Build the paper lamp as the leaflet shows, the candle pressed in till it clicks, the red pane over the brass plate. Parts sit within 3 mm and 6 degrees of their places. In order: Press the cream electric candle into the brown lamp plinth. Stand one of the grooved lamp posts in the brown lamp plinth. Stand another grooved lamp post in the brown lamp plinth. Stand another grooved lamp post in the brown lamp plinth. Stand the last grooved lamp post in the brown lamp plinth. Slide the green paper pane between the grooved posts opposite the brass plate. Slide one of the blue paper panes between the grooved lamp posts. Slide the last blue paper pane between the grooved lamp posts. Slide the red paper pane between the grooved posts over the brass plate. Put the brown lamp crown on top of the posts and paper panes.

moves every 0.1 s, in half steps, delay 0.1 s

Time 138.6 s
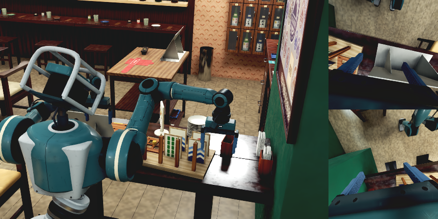C524 R556681554500600501403500524110e490634588 L424703653500600499403500523110e361678626

hold
R500496500 L500496500
R500484500e500484500 L500484500e500484500
R500468500e500468500 L500468500e500468500
R500456500e500458500 L500456500e500458500
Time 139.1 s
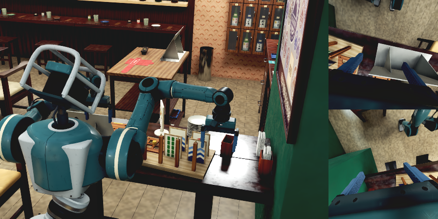C524 R556678554500600501403500524110e490633588 L424701653500600499403500523110e361677626

R500450500e499454498 L500450500e503454501
R500450500e499456498 L500450500e503454501
R500462500e500462500 L500462500e500462500
R500464500e500462500 L500462500e500462500
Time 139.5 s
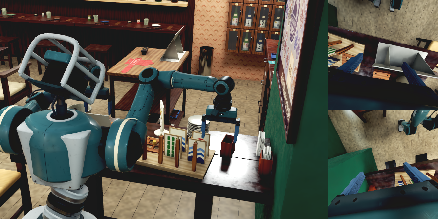C524 R556668554500600501403500524110e489623588 L424690653500600499403500523110e361667626

R500464500e500462500 L500464500e500462500
R500462500e500462500 L500462500e500462500
R500462500e500462500 L500462500e500462500
R500462500e500462500 L500462500e500462500
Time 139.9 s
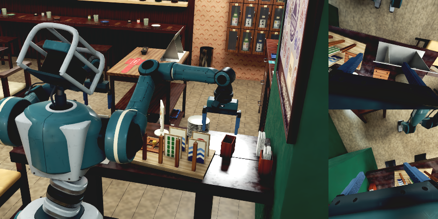C524 R556659554500600501403500524110e489615588 L424682653500600499403500523110e361658626

R500470500e501466502 L500470500e497466499
R500484500e502476504 L500484500e497478499
hold
L500502500
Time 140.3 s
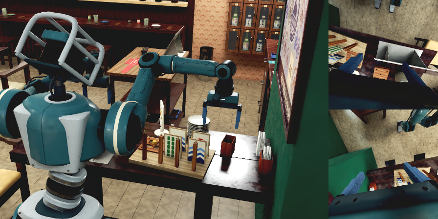C524 R556654554500600501403500524110e490607588 L424676653500600499403500523110e361651626

hold
hold
hold
B502499496
R500500500 B508498487
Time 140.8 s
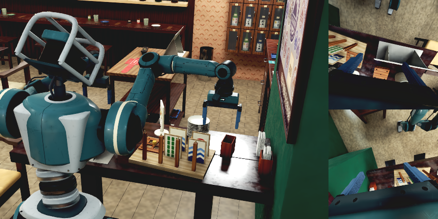C524 R556654554500600501403500524110e490607588 L424677653500600499403500523110e361651626

B515495475
B522492463
B529490451
B534488442
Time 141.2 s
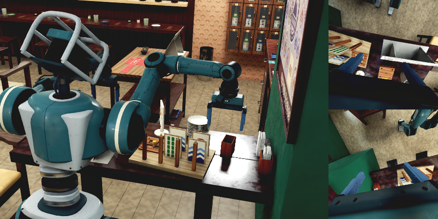C524 R561654549501600501405500531110e498607588 L436676657500600499405500530110e372651635

B538486435
B541485430
B542484426
B542484426
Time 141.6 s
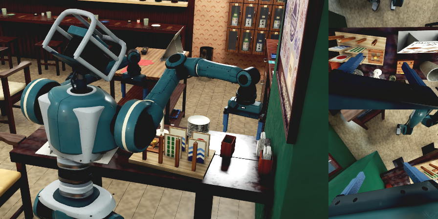C524 R574654534501600501413500549110e519607585 L473676664500600499412500548110e405651655

B542484427
B540485431
B537486436
B533488444
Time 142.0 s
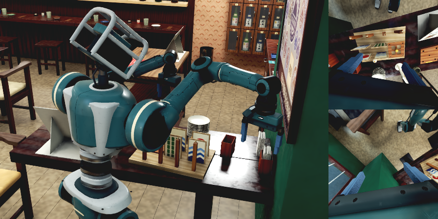C524 R585654511501600501428500569110e547607572 L520677662499600499427500569110e456651671

B527491453
B520493464
B513496476
B507498489
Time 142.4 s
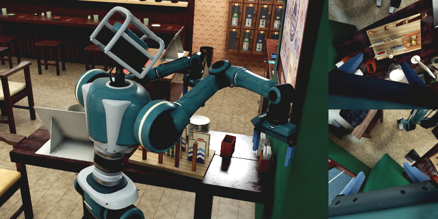C524 R589654499501600501437500578110e556607566 L543677657499600499436500577110e476651673

hold
hold
hold
hold
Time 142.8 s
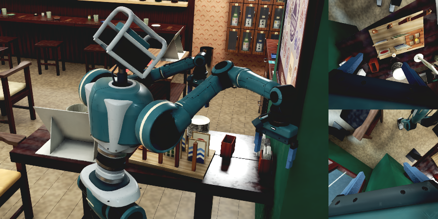C524 R589654497501600501438500579110e558607565 L546676656499600500438500578110e480651674

hold
hold
hold
L500504504500508500460e495494504
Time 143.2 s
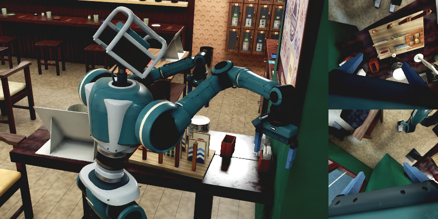C524 R589654497501600501439500579110e558607565 L546676656499600500438500578110e480651674

L501510508500518500460e489482511
L500516511500526500460e486482512
L500518515500530500464e484482513
L500520517500534500500e486480512
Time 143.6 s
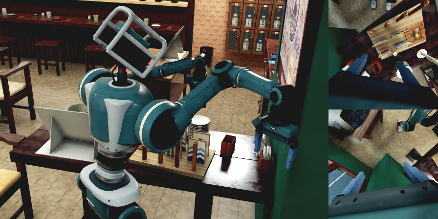C524 R589654497501600501438500579110e558607565 L546679658499600500451500587082e478649675

L499520518500534500500e485488510
L500520515500536500500e489484509
L500522515502536499500e487482510
L500520517501534497500
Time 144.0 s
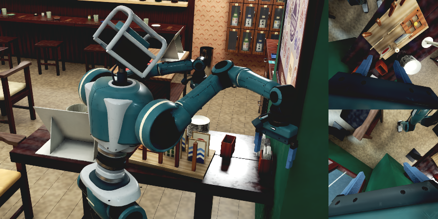C524 R589654497501600501439500579110e558608565 L546685662499600500479500598060e474644678

L500518517499534498500
L498522516500534500500
L500522515500536500500
L500522515500536500500
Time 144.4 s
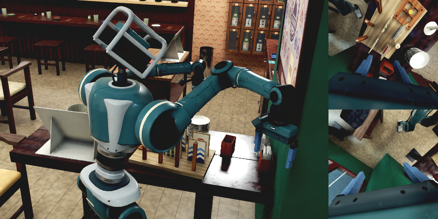C524 R589654497501600501438500579110e558607565 L546689666500600500506500600060e473646679

L499520518501534502500
L499520518501534502500
L500520517500536500500
L500522517502536499500
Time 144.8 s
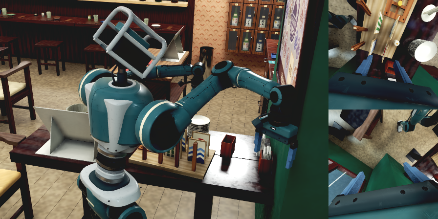C524 R589654497501600501439500579110e558607565 L545693669499600500530500595060e472647680

L500522515502534499500
L500520515500534500500
L500520517500534500500
L499520518500534500500
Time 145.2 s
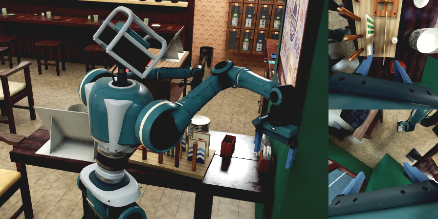C524 R589654497501600501439500579110e558607565 L545698673500600500554500584060e471649680

L498522516500536500500
L500522515500536500500e494500502
L500522515500536500500
L500518517500534500500
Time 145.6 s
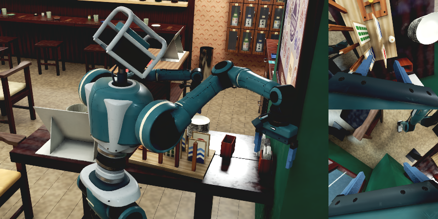C524 R589654497501600501439500579110e558607565 L545703677500600500578500563060e470651680

L499520518500534500500
L500520515502536499500
L500522515502534499500
L500522515500534500500
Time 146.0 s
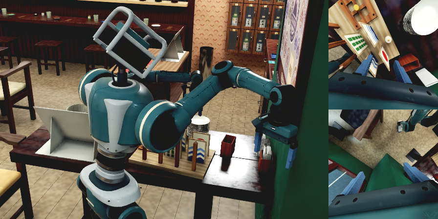C524 R589654497501600501439500579110e558607565 L545707680500600500590500543060e470652680

L500522517500536500500
L500520517500536500500
L500520515500534500500
L500520515500534500500
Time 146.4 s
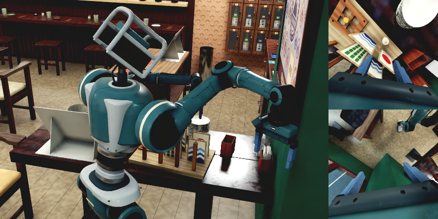C524 R589654497501600501439500579110e558607565 L545712683500600500598500517060e470654680

L500522515500536500500
L499522518502536499500
L499522518502534499500
L500526517500534500500
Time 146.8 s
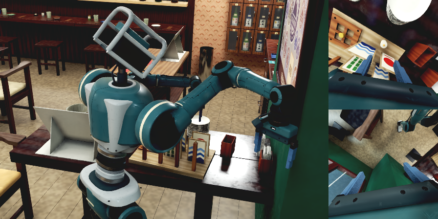C524 R589654497501600501439500579110e558607565 L545717687500600500599500490060e470656680

L502534514500534500500
L500556511501528502500
L499576509500520500500
L500570504
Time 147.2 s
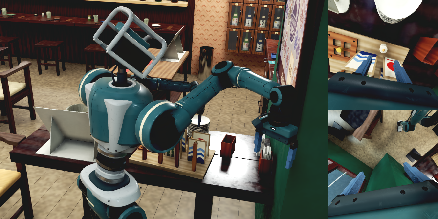C524 R589654497501600501439500579110e558607565 L545727690499600500595500467060e472659678

L499548503502502499500
L501522502
hold
hold
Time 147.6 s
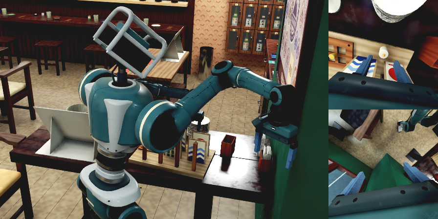C524 R589654497501600501439500579110e558607565 L545736691500600500594500465060e473665675

L499500498
hold
L500504500
L501520502
L503542501498500501500
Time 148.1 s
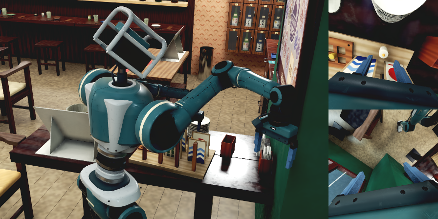C524 R589654497501600501438500579110e558607565 L545737691500600500594500465060e473666675

L503560501
L500568500
L500558500
L500540500
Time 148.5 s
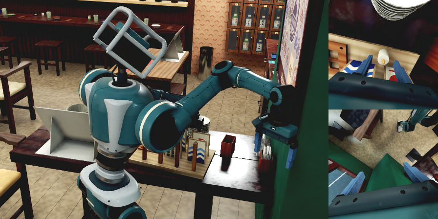C524 R589654497501600501439500579110e558607565 L545749691499600499594500465060e477671670

L500522500
hold
hold
L500498500500500500460
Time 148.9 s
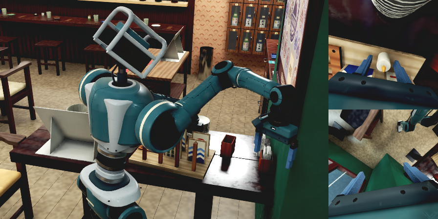C524 R589654497501600501439500579110e558607565 L545754691500600499594500465060e479673667

L500498500500500500460
L500500500500500500460
L500500500500500500460
L500500500500500500460
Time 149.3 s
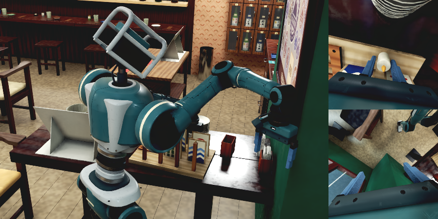C524 R589654497501600501439500579110e558607565 L545754691500600500594500465036e478673668

hold
hold
hold
L500476500
L500448500
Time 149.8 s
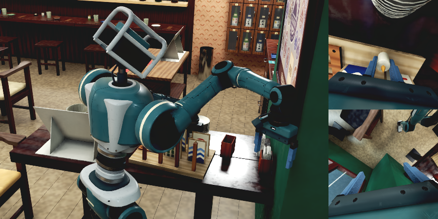C524 R589654497501600501439500579110e558607565 L545754690500600499594500465032e478673668

L497422503502498499500e475460538
L489410505500496500500e468452543
L465414514498486501500
L441432524498476501500
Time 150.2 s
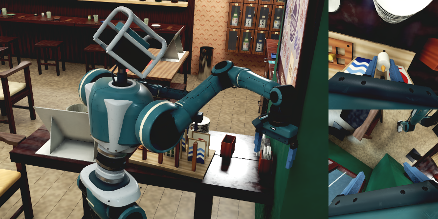C524 R589654497501600501439500579110e558607565 L543736692500600500595500468032e473665675

L425462533500468500500
L417486536500464500500
L415498535498464501500
L416500537498464501500
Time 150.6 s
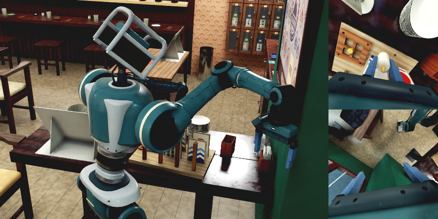C524 R589654497501600501439500579110e558607565 L526729699500600501600500492032e455661685

L414502537498464501500
L416500537500464500500e425488513
L416502537500464500500e426484509
L416500537500464500500
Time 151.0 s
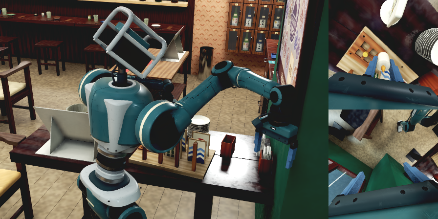C524 R589654497501600501439500579110e558607565 L507729707500600500598500520032e438660689

L417500534498466501500
L416500537498464501500
L416502537500464500500
L416500537500464500500
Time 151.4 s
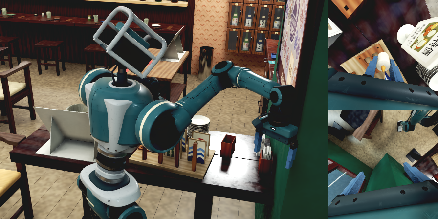C524 R589654497501600501439500579110e558607565 L486729716500600500587500549032e418657688

L416500537500464500500
L416500537500464500500
L415502535500466500500
L416500537500464500500
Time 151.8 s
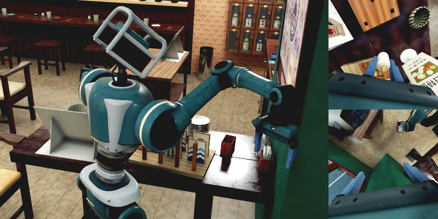C524 R589654497501600501439500579110e558607565 L467729724500600500570500571032e405653685

L416500537501464502500
L416500537500464500500
L416500537500464500500
L416502537500466500500
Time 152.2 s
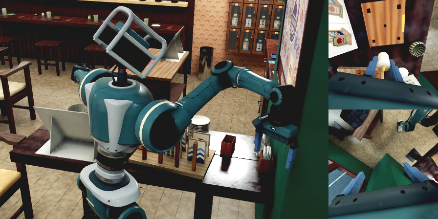C524 R589654497501600501439500579110e558607565 L448729732500600500547500588032e397650682

L418518533498466501500
L424536531500468500500
L445556524500476500500
L467570515500486500500
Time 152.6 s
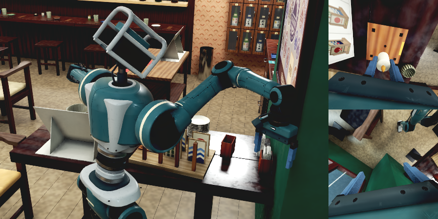C524 R589654497501600501438500579110e558607565 L432736738500600500526500597032e395650681

L485564506501494502500
L494546502
L500524500
hold
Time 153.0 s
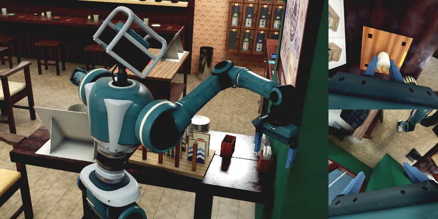C524 R589654497501600501439500579110e558607565 L430747739499600500523500597032e399655682

hold
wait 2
L503502501
L505506502e508498503
L505508502
